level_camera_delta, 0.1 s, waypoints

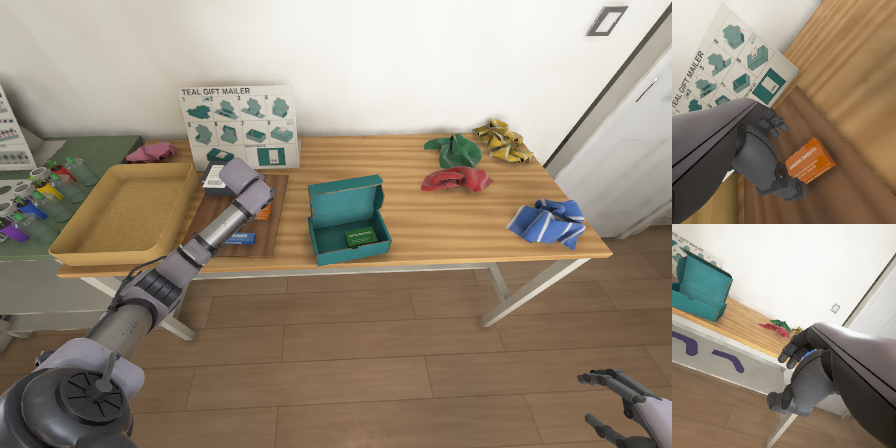R 440 540 37, -12 89 44, 11 -42 90, 45, tips 15 17 124, 23 77 125, 5 77 125, -11 40 66, -27 38 59. L -260 625 593, -21 98 1, -3 0 -100, 77, tips 15 -1 125, 25 -92 125, 5 -93 125, -11 -40 66, -27 -38 59. Base. Head 42 52. Camera 1529, 0 79 62, 100 0 0

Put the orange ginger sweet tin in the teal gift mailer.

R500500500500500500501t500499500i500501500m500500499r500500500l500500500 L502519498499500500492t500496500i500505500m500505500r500499499l500500499 B500500500
